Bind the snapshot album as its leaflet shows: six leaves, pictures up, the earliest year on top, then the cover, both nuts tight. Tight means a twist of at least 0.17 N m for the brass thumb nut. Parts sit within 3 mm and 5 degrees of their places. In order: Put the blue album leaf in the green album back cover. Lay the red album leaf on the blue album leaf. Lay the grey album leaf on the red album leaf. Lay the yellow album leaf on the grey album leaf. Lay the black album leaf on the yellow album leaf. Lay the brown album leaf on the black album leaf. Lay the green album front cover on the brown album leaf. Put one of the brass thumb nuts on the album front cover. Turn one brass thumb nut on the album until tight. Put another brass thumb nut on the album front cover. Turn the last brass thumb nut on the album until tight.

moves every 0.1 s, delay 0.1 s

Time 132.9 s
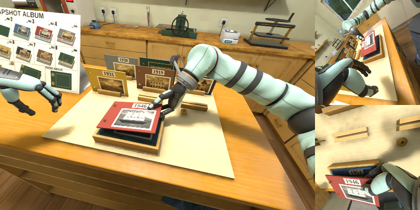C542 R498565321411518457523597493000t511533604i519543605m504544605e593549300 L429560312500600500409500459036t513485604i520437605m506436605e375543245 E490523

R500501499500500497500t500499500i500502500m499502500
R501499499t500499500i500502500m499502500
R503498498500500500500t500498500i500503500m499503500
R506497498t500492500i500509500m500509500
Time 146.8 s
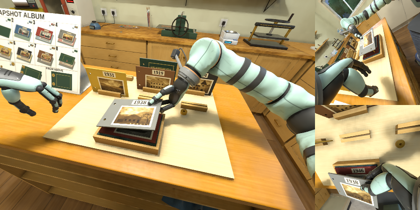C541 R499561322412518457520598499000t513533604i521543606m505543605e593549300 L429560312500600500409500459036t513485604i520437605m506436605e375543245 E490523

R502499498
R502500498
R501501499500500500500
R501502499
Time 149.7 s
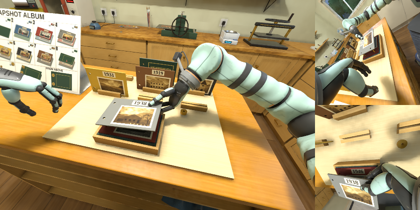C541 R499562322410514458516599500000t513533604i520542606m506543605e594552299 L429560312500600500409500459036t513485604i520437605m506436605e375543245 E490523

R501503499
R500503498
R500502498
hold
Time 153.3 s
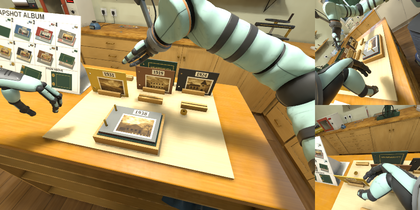C541 R478540350419558498524537590029t513519604i520560606m505560605e574530304 L429560312500600500409500459036t513485604i520437605m506436605e375543245 E490523

R486501510518499499500
R487506510518499499500
R489512510517499499500
R493517508514499499500
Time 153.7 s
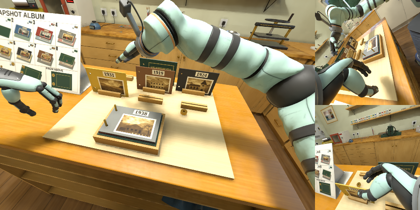C541 R471543355420559512522510597029t513519604i520560606m505560605e570533306 L429560312500600500409500459036t513485604i520437605m506436605e375543245 E490523

R496519505510499499500
R499512501505500500500
R501503499
hold
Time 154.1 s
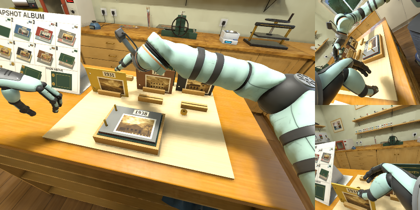C541 R469549358421558519522498598029t513519604i520560606m505560605e570537306 L429560312500600500409500459036t513485604i520437605m506436605e375543245 E490523

R501498499
R501500499t500502500i500496499m500498500
R499506500t500504500i500494499m500495500
R497511500t500504500i500494500
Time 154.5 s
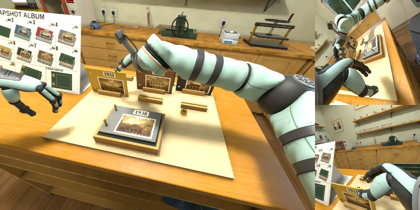C541 R469550358421558519522498598028t513519604i520559605m505559605e570537306 L429560312500600500409500459036t513485604i520437605m506436605e375543245 E490523

R497515500501500500500t500504500m500495500
R497517500t500504500i500496500m500495500
R496516500500500501500t500504500i500495500m500495500
R497514500t500504500i500495500m500495500
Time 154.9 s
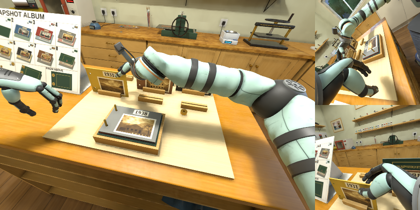C541 R468557358421558519522498598017t513524604i520553605m505553605e569541307 L429560312500600500409500459036t513485604i520437605m506436605e375543245 E490523

R499508500t500504500i500495500m500495500
Rt500504500i500494500m500495500
Rt499504500i500494500m500495500
Rt499504500i500495500m500495500
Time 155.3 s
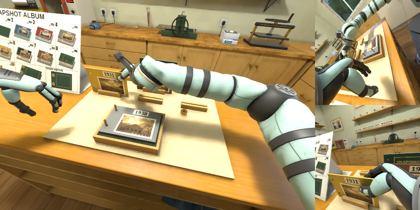C541 R466561359420557519522498598006t513529604i520547606m505547605e568544307 L429560312500600500409500459036t513485604i520437605m506436605e375543245 E490523

Rt500504500m500496500
Rt501506498i499496498m500498498
Rt502518492i497491496m499493495
Rt504528485i495486493m499488492
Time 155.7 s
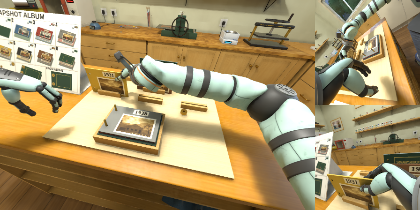C541 R466561359420557519522498598000t513530605i521543606m505544606e568544308 L429560312500600500409500459036t513485604i520437605m506436605e375543245 E490523

Rt504529484i495485492m499487492
Ri494484492
Ri494485493
R501497499
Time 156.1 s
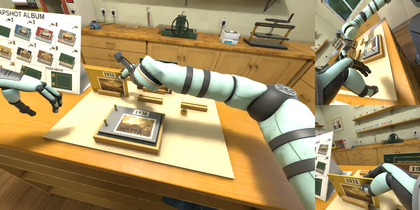C541 R466561359420557519522498598000t513533604i521542605m504543604e568544307 L429560312500600500409500459036t513485604i520437605m506436605e375543245 E490523

R501488499i495484492
R501479498
R502475498
R502476499
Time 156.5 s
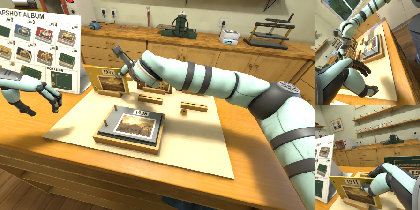C541 R466557359420557519522498598000t512533604i519543606m504543604e567541307 L429560312500600500409500459036t513485604i520437605m506436605e375543245 E490523

R501484499
hold
hold
hold
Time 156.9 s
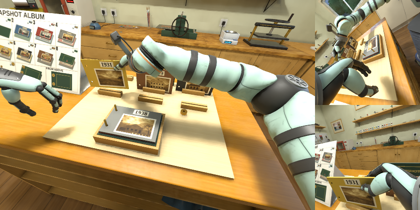C541 R466550359420557519522498598000t512533604i519543606m504543604e567538307 L429560312500600500409500459036t513485604i520437605m506436605e375543245 E490523

R502493494494501502500
R502487489487501503500
R502485487484501503500
R502486487483501504500
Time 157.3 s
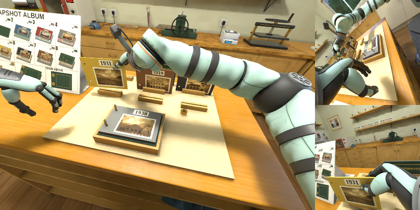C541 R466547356419557513523511597000t512533603i519543606m504543604e567535306 L429560312500600500409500459036t513485604i520437605m506436605e375543245 E490523

R503487487483502504500
R505489486483502503500
R508491485483501502500
R511494485483501502500
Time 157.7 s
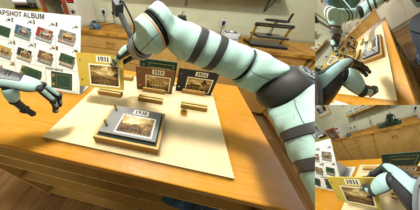C541 R467543350416555502524534591000t512533603i519543606m504543604e567532306 L429560312500600500409500459036t513485604i520437605m506436605e375543245 E490523

R514497485483501502500
R517500484483501502500
R519502484483501501500
R521504484482501500500
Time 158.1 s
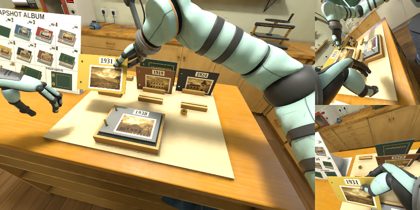C541 R473542344414551490524557578000t512533603i519543606m504543604e571532305 L429560312500600500409500459036t513485604i520437605m506436605e375543245 E490523

R521505484482501500500
R522506484483501501500
R522506484483501501500
R521506484482501500500
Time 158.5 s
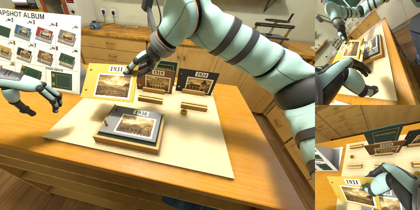C541 R482545336413545479525576560000t512533603i519543606m504543604e578533304 L429560312500600500409500459036t513485604i520437605m506436605e375543245 E490523

R519507484482501500500
R518509485483501501500e511515499
R518511485483501501500
R517513485482501501500t503527485i496483491m500488493
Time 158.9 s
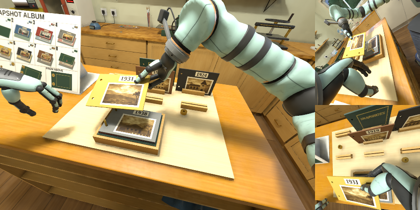C541 R490548329412537470525589537000t512533603i519543606m504543604e584538303 L429560312500600500409500459036t513485604i520437605m506436605e375543245 E490523

R515513486482501502500
R513514487483501502500
R512515488485502501500
R510513490488501501500
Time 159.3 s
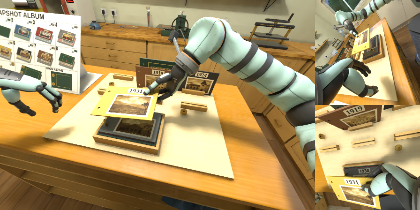C541 R496554323411526463524597511000t512533603i519543605m504543604e590545301 L429560312500600500409500459036t513485604i520437605m506436605e375543245 E490523

R505509494494500501500
R502505498
R501502499
hold
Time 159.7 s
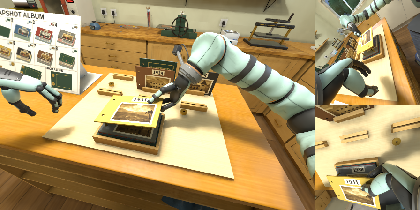C541 R499559321410521462522597500000t512533603i519542605m504543604e593549300 L429560312500600500409500459036t513485604i520437605m506436605e375543245 E490523

hold
hold
R499501500499500500500
R499503500498500500500
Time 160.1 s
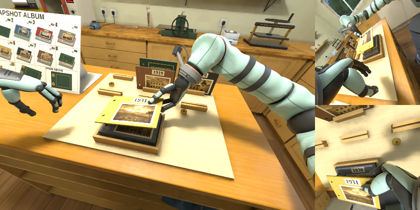C541 R498559321410521462523597500000t512533603i519542605m504543604e593549300 L429560312500600500409500459036t513485604i520437605m506436605e375543245 E490523

R500504499
R500505499
R500504499
R500502499
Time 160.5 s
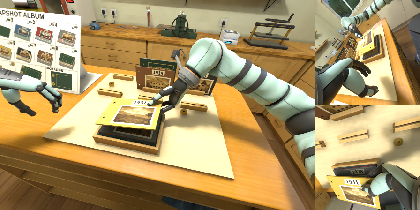C541 R498562321410520461523597499000t512533603i519542605m504543604e593551300 L429560312500600500409500459036t513485604i520437605m506436605e375543245 E490523

R501502499
R501503499
R501503499
R501503499
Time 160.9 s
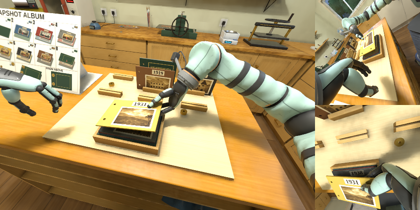C541 R498563321410520461523597499000t512533603i519542605m504543604e593551300 L429560312500600500409500459036t513485604i520437605m506436605e375543245 E490523

R501502499
hold
hold
hold
R500499499500500498500t502515494i498491496m500493496
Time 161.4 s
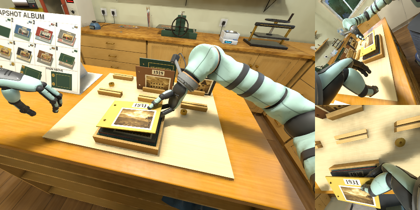C541 R498565321410520461523597499000t512533603i519542605m504543605e593552300 L429560312500600500409500459036t513485604i520437605m506436605e375543245 E490523

R500500498500499496500t499500500i500499500m500499500
R499500498500499496500t500499500i500501500m500501500
R500499499500500497500t500499500i500502500m500502500
Rt500499499m500502499
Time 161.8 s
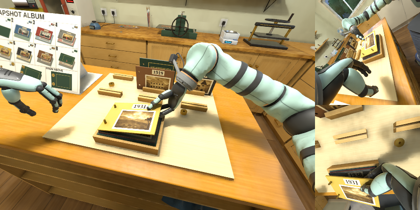C541 R498565321412525460528596499001t511530604i519544606m504545605e591550301 L429560312500600500409500459036t513485604i520437605m506436605e375543245 E490523

R503498498t500498500i500503500m500503500
R506497498t501492500i500512500m500509500
R509498497t501489501i500514500m501513501
R514501496
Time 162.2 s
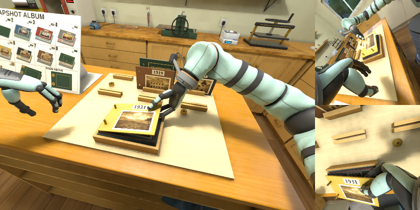C541 R499565321412525461528596499013t512526604i519551606m504551605e593550300 L429560312500600500409500459036t513485604i520437605m506436605e375543245 E490523

R520502497m501506500
R526501498t500498500m501506500
R528497500501500500500i501502500m501503500
R523488504507499499500m500501500
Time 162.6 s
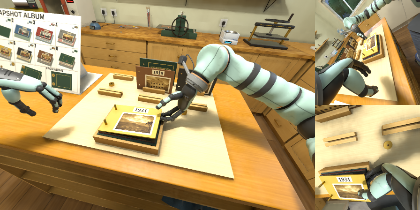C541 R507566320412525461528596499028t512519604i519559606m505559605e599550296 L429560312500600500409500459036t513485604i520437605m506436605e375543245 E490523

R516481509513497499500m500499500
R513478512516497499500
R513477513518498499500
R513476513518498499500
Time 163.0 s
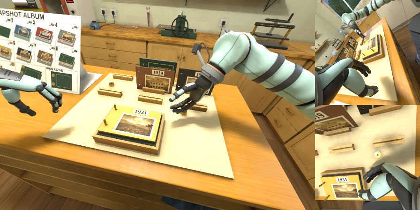C541 R516559324413533463529594516029t512519604i520560606m505560605e604544293 L429560312500600500409500459036t513485604i520437605m506436605e375543245 E490523

R514477512517498498500
R514478512517498498500
R514478513518497499500
R516480514518497499500
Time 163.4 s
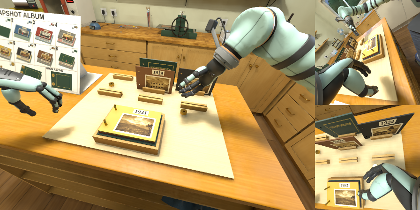C541 R522550331415544471530586541028t512519604i520560606m505559605e606538290 L429560312500600500409500459036t513485604i520437605m506436605e375543245 E490523

R518482515517498499500
R519485516517498499500
R521488517518498499500
R524491518518498499500
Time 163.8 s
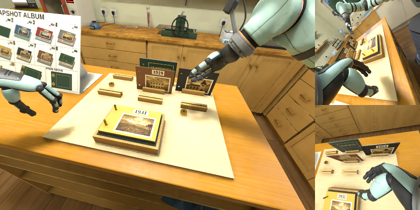C541 R529543338417552480529571564028t512519604i520560606m505559605e610535286 L429560312500600500409500459036t513485604i520437605m506436605e375543245 E490523

R527494520517498499500
R528496521517498499500
R528497521518498499500
R528497521518498499500
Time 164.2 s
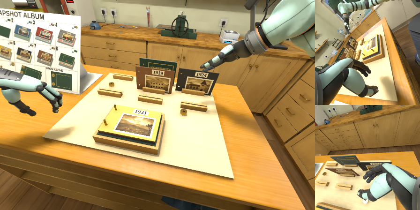C541 R541541348418557492527551582028t512519604i520560606m505559605e615535280 L429560312500600500409500459036t513485604i520437605m506436605e375543245 E490523

R528497521518498499500
R528497521517498498500
R527499521517498498500
R521506519518498499500
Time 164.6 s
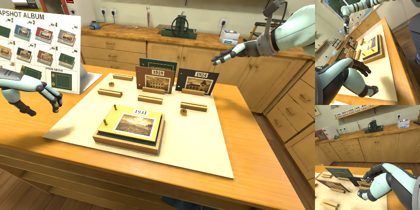C541 R554540359420560504525527593028t512519604i520560606m505559605e619537275 L429560312500600500409500459036t513485604i520437605m506436605e375543245 E490523

R515514516517498499500
R506519510514499500500
R499519505510499500500
R498512501505500500500
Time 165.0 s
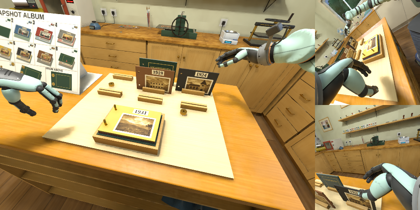C541 R560547367420558517522501598028t512519604i520560606m505559605e622543272 L429560312500600500409500459036t513485604i520437605m506436605e374543245 E490523

hold
hold
hold
R498505500t500505500i500494500m500495500
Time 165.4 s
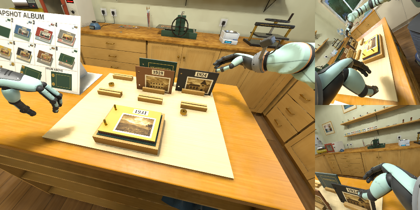C541 R560549367420557519522498598028t512519604i520560606m505559605e623543271 L429560312500600500409500459036t513485604i520437605m506436605e375543245 E490523

R496513500
R495516500i500494500m500495500
R495517500t500504500i500494500m500495500
R495517500t500504500i500494500m500495500
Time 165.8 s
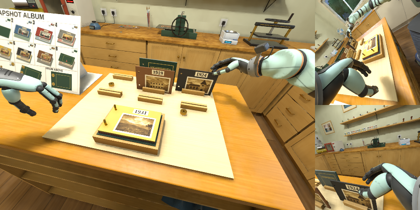C541 R558554368420557519522498598019t513523604i520554606m505555605e623545272 L429560312500600500409500459036t513485604i520437605m506436605e375543245 E490523

R496514499i500493499m500495500
R498507499t500504500i500493499m500495500
Rt500504500i500494500m500495500
Rt500504500i499495500m500495500
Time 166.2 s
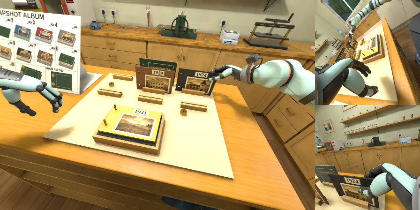C541 R557561368420557519522498598007t513528604i521546605m505548605e623547272 L429560312500600500409500459036t513485604i520437605m506436605e375543245 E490523

Rt500504500m500495500
Rt500502500i499499500m500498500
R500499499t501512496i498494498m499496497
Rt503523490i497488495m499491494
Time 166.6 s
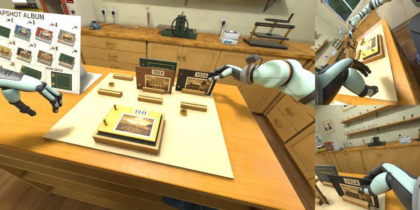C541 R557561368420557519522498598001t513530605i520544606m505544606e623547272 L429560312500600500409500459036t513485604i520437605m506436605e375543245 E490523

Rt504530484i496484492m499487492
hold
Ri495484492m499486492
Ri495483492
R500497498
R500488498
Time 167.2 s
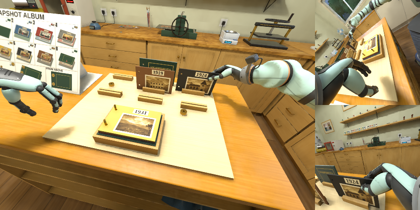C541 R557561368420557519522498598000t513533604i520543606m504543605e623547272 L429560312500600500409500459036t513485604i520437605m506436605e375543245 E490523

R500478499
R500475499
R500476498
R500485498
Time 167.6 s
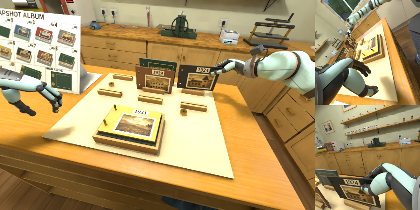C541 R557553368420557519522498598000t512532604i521542605m504543605e622544273 L429560312500600500409500459036t513485604i520437605m506436605e375543245 E490523

hold
R500498499501500500500
hold
hold
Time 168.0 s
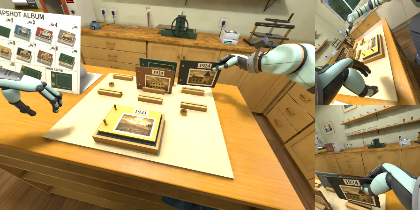C541 R557550368420557519522498598000t512532604i521542605m504543605e622544273 L429560312500600500409500459036t513485604i520437605m506436605e375543245 E490523

R498487498498500503500
R496475497496500506500
R494465496494499509500
R492457495492499512500
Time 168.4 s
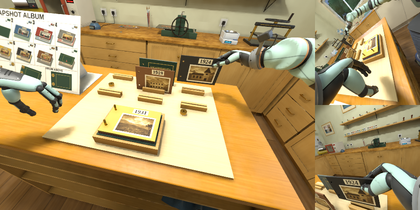C541 R556545368418554517522502598000t512532604i521542605m504543605e621543274 L429560312500600500409500459036t513485604i520437605m506436605e374543245 E490523

R490455493490500512500
R487459491489500511500
R483472488487500508500
R480487485484499505500
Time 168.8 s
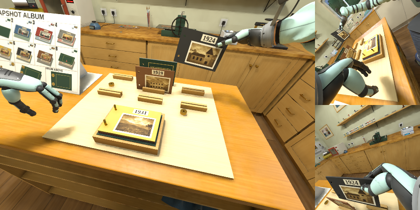C541 R551527365409541510519520596000t512532604i521542605m504543605e617539279 L429560312500600500409500459036t513485604i520437605m506436605e375543245 E490523

R479498484483498502500
R478503483483498501500
R478505482483498500500
R478506482483498500500
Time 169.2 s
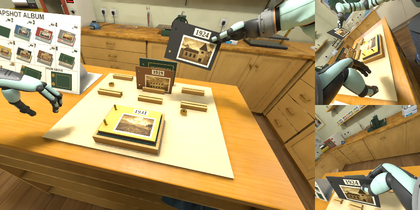C541 R542525358407538498516545588000t512532604i521542605m504543605e613536283 L429560312500600500409500459036t513485604i520437605m506436605e375543245 E490523

R477507482482498500500t504529484m499488492
R478507482482498500500
R478507483483498500500
R478507482483498500500
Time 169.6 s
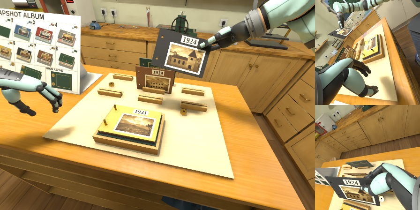C541 R531529349408535484514569571000t512533604i521541605m507543605e607535288 L429560312500600500409500459036t513485604i520437605m506436605e375543245 E490523

R478509482482498499500
R478510481483499499500
R478513480483499499500
R478516480482499499500
